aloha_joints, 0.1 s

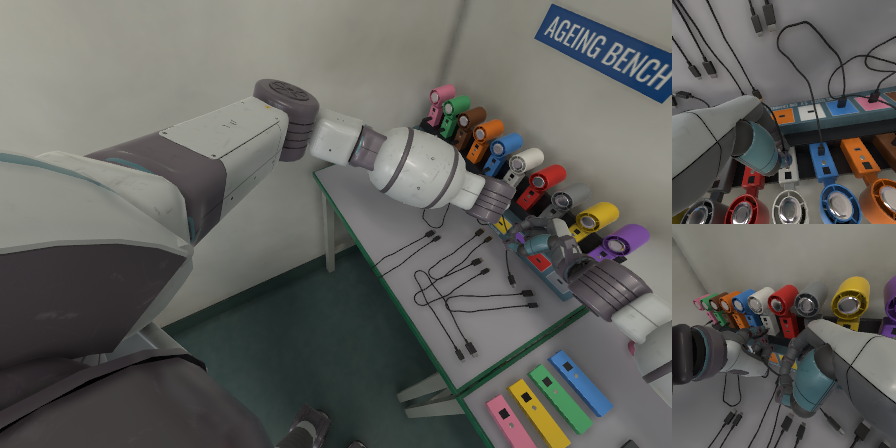R joints 57 54 -76 108 17 -32 112, 678 -113 122, 18 68 -71, 97 -25 0, 0, tips 24 43 133, 30 59 133, 9 56 79. L joints 78 23 -99 89 20 -52 -88, 810 -49 132, 98 -16 -10, 13 17 98, 0, tips 21 -47 153, 25 -69 155, 9 -56 78. Torso joints 554. Base. Camera 108 39 743, 48 31 -82, 54 -84 0
[1.368, 0.408, -1.726, 1.561, 0.345, -0.899, -1.534, 0.00, 0.021, -0.047, 0.153, 0.025, -0.069, 0.155, 0.009, -0.056, 0.078, 0.991, 0.940, -1.323, 1.879, 0.297, -0.550, 1.947, 0.00, 0.024, 0.043, 0.133, 0.030, 0.059, 0.133, 0.009, 0.056, 0.079, 0.554, 0.000, 0.000, 0.000]

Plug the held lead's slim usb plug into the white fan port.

[1.369, 0.402, -1.726, 1.551, 0.348, -0.896, -1.537, 0.00, 0.023, -0.062, 0.148, 0.027, -0.053, 0.149, 0.009, -0.056, 0.078, 0.991, 0.940, -1.323, 1.878, 0.298, -0.549, 1.946, 0.00, 0.025, 0.052, 0.128, 0.030, 0.054, 0.130, 0.009, 0.056, 0.079, 0.554, 0.000, 0.000, 0.000]
